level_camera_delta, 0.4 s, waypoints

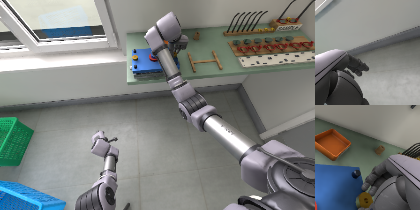R 88 486 588, 0 100 0, 54 0 84, 28, tips 12 24 124, 22 68 125, 5 66 123, -12 43 55, -28 40 51. L -346 905 242, 0 100 0, 62 0 -78, 96, tips 15 12 123, 26 -105 124, 5 -106 125, -16 -106 122, -40 -102 103. Base. Camera 1384, 0 87 49, 100 0 0

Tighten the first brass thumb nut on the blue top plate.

R501500501500422501513t503494500i500506501m500508501r500498509l500498507 L501500500t500500500m500500500
